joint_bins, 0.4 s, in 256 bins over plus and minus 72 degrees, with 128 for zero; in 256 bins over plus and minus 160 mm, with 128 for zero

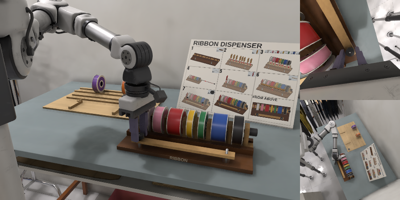R joints -35 102 101 142 91 73 -11, 490 -167 53, 0 0 -100, -100 8 0, 32. Torso joints 609. Base. Camera -62 -500 383, 83 45 -33, 47 -88 -2

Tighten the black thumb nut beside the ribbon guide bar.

128 128 128 128 128 128 119 47 128 128 128 128
